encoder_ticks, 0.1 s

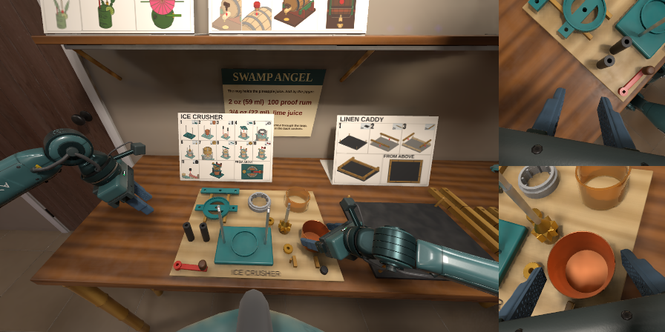R joints 40 69 -71 130 -150 45 45, 417 -197 70, 58 33 -74, 49 -87 0, 95. L joints 48 68 -42 114 -92 85 -22, 431 285 181, 16 -30 -94, -87 -49 0, 42. Torso joints 409. Base. Camera 116 2 550, 80 2 -61, 2 -100 0
2505,2837,1241,3525,346,2565,2561,95,2600,2826,1570,3342,1000,3015,1800,42,409,0,0,2048

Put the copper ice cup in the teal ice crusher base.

2503,2825,1240,3513,343,2565,2559,95,2599,2826,1570,3342,1000,3015,1800,42,409,0,0,2048
